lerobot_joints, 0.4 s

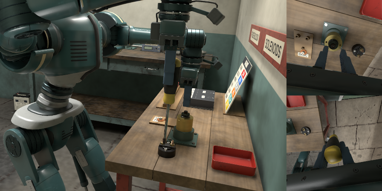R joints 111 39 -89 83 -75 105 -154, 500 -215 292, 0 1 -100, 33 -94 -1, 29. L joints 89 30 -83 98 -90 96 -100, 456 97 142, -1 0 -100, 21 -98 -1, 30. Torso joints 408. Base. Camera 705 -766 428, -41 86 -30, 89 45 6
{"right_j1.pos": 111.2, "right_j2.pos": 39.1, "right_j3.pos": -89.5, "right_j4.pos": 82.5, "right_j5.pos": -74.5, "right_j6.pos": 105.4, "right_j7.pos": -153.8, "right_grip.pos": 26, "left_j1.pos": 88.8, "left_j2.pos": 29.9, "left_j3.pos": -83.5, "left_j4.pos": 98.2, "left_j5.pos": -89.9, "left_j6.pos": 96.3, "left_j7.pos": -99.8, "left_grip.pos": 27, "t1.pos": 407.7, "forward.pos": 0.0, "left.pos": 0.0, "turn_left.pos": 0.0}

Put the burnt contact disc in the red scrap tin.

{"right_j1.pos": 111.2, "right_j2.pos": 39.1, "right_j3.pos": -89.5, "right_j4.pos": 82.5, "right_j5.pos": -74.5, "right_j6.pos": 105.5, "right_j7.pos": -153.7, "right_grip.pos": 0, "left_j1.pos": 88.7, "left_j2.pos": 30.3, "left_j3.pos": -83.7, "left_j4.pos": 98.4, "left_j5.pos": -90.2, "left_j6.pos": 96.4, "left_j7.pos": -99.6, "left_grip.pos": 27, "t1.pos": 407.7, "forward.pos": -0.3, "left.pos": 0.1, "turn_left.pos": 0.0}
